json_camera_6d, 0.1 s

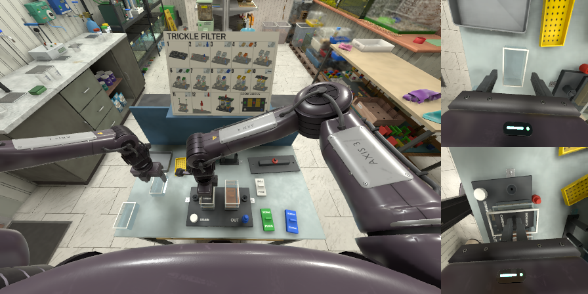R -56 182 617, 0 61 79, 1 -79 61, 7. L -303 152 685, 1 61 79, 100 0 0, 74. Base. Head 0 52. Camera 724, 0 -61 -79
{"right": {"position": [-0.056, 0.182, 0.617], "rotation": [-1.000, -0.011, 0.005, 0.011, -0.795, 0.607], "gripper": 0.007}, "left": {"position": [-0.303, 0.152, 0.685], "rotation": [-0.002, -0.790, 0.614, 1.000, -0.005, -0.003], "gripper": 0.074}, "base": [0.000, 0.000, 0.000], "head": [0.000, 0.909]}

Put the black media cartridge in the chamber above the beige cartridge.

{"right": {"position": [-0.056, 0.188, 0.625], "rotation": [-1.000, -0.011, 0.003, 0.011, -0.795, 0.607], "gripper": 0.000}, "left": {"position": [-0.303, 0.152, 0.685], "rotation": [-0.002, -0.790, 0.614, 1.000, -0.004, -0.003], "gripper": 0.074}, "base": [0.000, 0.000, 0.000], "head": [-0.002, 0.909]}
